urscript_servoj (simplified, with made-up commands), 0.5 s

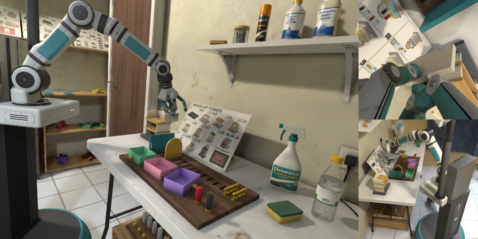R joints -15 29 93 18 42 -127, 670 215 954, 23 27 -93, -66 75 6, 8, tips 0 -10 148, -20 7 93, 7 10 148, -7 10 148, -76 -25 146. Torso joints 611. Base. Camera 730 -898 1153, -1 98 -20, 99 3 10
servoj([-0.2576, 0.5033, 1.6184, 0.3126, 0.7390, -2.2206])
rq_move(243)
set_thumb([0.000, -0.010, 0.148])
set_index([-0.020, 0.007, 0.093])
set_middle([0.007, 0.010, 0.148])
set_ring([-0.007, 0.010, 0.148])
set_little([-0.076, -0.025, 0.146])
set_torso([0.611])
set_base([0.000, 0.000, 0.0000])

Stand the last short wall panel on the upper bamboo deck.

servoj([-0.4561, 0.4757, 1.6925, 0.2757, 0.6034, -2.0063])
rq_move(255)
set_thumb([0.000, -0.006, 0.146])
set_middle([0.005, 0.007, 0.147])
set_ring([-0.004, 0.007, 0.146])
set_little([-0.077, -0.025, 0.146])
set_base([0.000, 0.000, -0.0002])
